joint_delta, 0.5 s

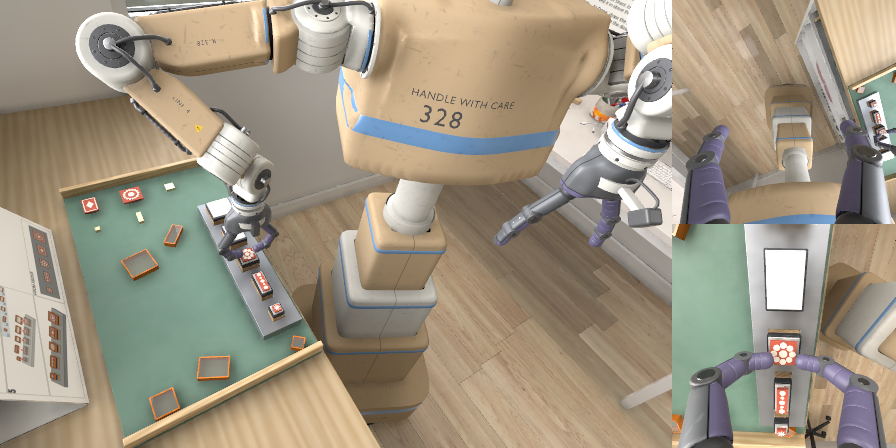R joints 70 82 -118 140 -57 -38 23, 135 -391 62, 1 -1 -100, -42 91 -2, 22, tips 0 -19 130, 0 19 130. L joints 135 -5 -106 85 -74 46 -90, 345 36 386, 0 0 -100, 0 -100 0, 126, tips 0 75 146, 0 -74 147. Torso joints 620. Base. Camera 670 -359 767, -66 17 -74, 10 98 15

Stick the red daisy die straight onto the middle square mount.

R493497498494510496494495t500501500i500496500
